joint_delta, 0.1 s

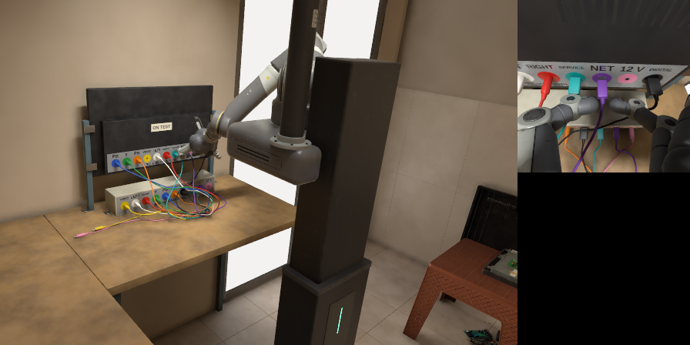R joints 53 73 46 115 23 -49 41, 705 -87 180, 77 -2 -64, -2 -100 1, 14, tips 0 -20 159, 30 125 157, 0 18 160, -30 125 156. Torso joints 975. Base. Camera -623 775 675, 69 -65 -33, -66 -74 8

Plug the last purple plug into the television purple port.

R516519506507470481514500t500500500i500500500m500500500r500500500 B500500500
